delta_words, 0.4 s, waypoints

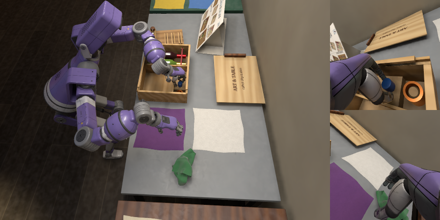R -24 1019 573, 0 100 0, 99 0 10, 60, tips 15 9 124, 21 84 125, 4 84 125, -12 85 122. L 39 1134 965, 5 100 1, -86 5 -51, 18, tips 15 -23 124, 15 -71 125, 6 -43 73, -10 -41 63. Base. Camera 1202, -4 83 56, 100 4 0

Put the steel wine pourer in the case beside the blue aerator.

R right 0 open 1t500500500i500499500m500500500r500499500 L up 11 open 1t500501500i501501501m500499501r500501503 B500500500
